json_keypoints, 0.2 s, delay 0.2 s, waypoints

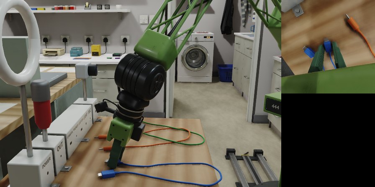R 993 101 2, 22 -20 -96, -67 -74 0, 26. Camera 1234 729 369, -44 -86 -26, -89 45 -1
{"arm": {"points": [966.9, 125.4, 116.3, 1008.0, 118.3, 1.5, 977.5, 84.5, 1.7]}}

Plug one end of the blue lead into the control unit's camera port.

{"arm": {"points": [966.2, 124.0, 116.4, 999.6, 108.9, 1.6, 985.8, 93.4, 1.6]}}
